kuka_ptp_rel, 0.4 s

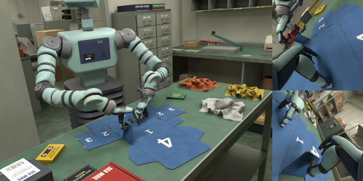R joints 50 30 -37 70 97 -55 -38, 602 -73 64, 27 23 -93, 32 89 31, 25, tips 15 13 91, 13 65 92, 5 36 62. L joints 41 31 -43 95 74 -73 11, 477 50 12, 1 -1 -100, -51 86 -1, 57, tips 13 10 103, 13 -84 105, 5 -36 62. Torso joints 299. Base. Camera 1354 -488 510, -82 48 -32, 52 85 -7

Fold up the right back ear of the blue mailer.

R: PTP_REL {A1 4.53, A2 -4.62, A3 -2.57, A4 -7.92, A5 3.25, A6 -6.53, A7 -6.18}
R: GRIP(24.7)
R: SET_thumb({thumb_x -1.7, thumb_y -0.1, thumb_z 0.1})
L: GRIP(42.8)
L: SET_thumb({thumb_x -1.0, thumb_y 0.1, thumb_z -0.4})
